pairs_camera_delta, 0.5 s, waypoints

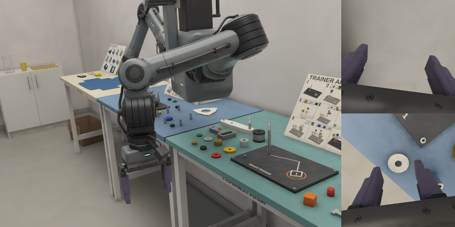R -212 -27 2019, 7 95 30, 100 -6 -4, 52. L -57 192 844, 7 95 29, -92 18 -35, 94. Base. Camera 601, -7 -95 -30

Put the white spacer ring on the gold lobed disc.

R: position x=+2 y=+28 z=+9 | L: position x=+0 y=+0 z=+0 | base forward=+0 left=+0 turn_left=+0.0
